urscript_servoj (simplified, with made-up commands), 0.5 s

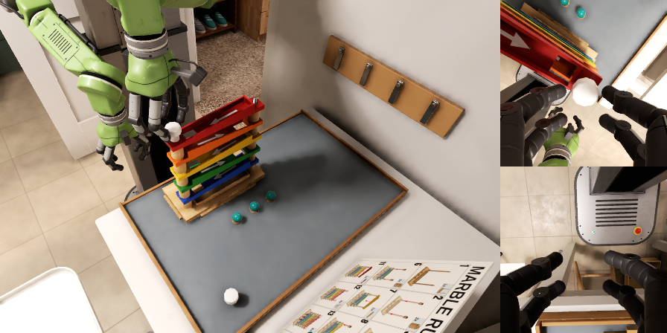R joints -9 -52 11 118 31 -99 -51, 134 -186 811, -9 0 -100, 0 100 0, 44, tips 18 -30 146, 18 30 147, -18 30 146, -18 -30 147. L joints -54 -17 84 45 58 -145 -126, 324 -139 1048, 0 0 -100, 53 -85 0, 38, tips 18 27 147, 18 -27 147, -18 -26 147, -18 26 147. Torso joints 831. Base. Camera 751 -303 1446, -48 44 -76, 62 78 6
right: servoj([-0.1522, -0.9064, 0.1997, 2.0630, 0.5491, -1.7348, -0.8844])
right: rq_move(167)
right: set_thumb([0.018, -0.030, 0.146])
right: set_index([0.018, 0.030, 0.147])
right: set_middle([-0.018, 0.030, 0.146])
right: set_ring([-0.018, -0.030, 0.147])
left: servoj([-0.9435, -0.3023, 1.4650, 0.7783, 1.0079, -2.5317, -2.2022])
left: rq_move(179)
left: set_thumb([0.018, 0.027, 0.147])
left: set_index([0.018, -0.027, 0.147])
left: set_middle([-0.018, -0.026, 0.147])
left: set_ring([-0.018, 0.026, 0.147])
set_torso([0.831])
set_base([0.000, 0.000, 0.0000])

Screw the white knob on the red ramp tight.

right: servoj([-0.1520, -0.9075, 0.2006, 2.0648, 0.5502, -1.7370, -0.8836])
right: set_middle([-0.018, 0.029, 0.146])
left: servoj([-0.9162, -0.2410, 1.5141, 0.6172, 0.9307, -2.4194, -1.1540])
left: rq_move(178)
left: set_index([0.018, -0.027, 0.146])
left: set_middle([-0.018, -0.027, 0.147])
left: set_ring([-0.018, 0.027, 0.147])
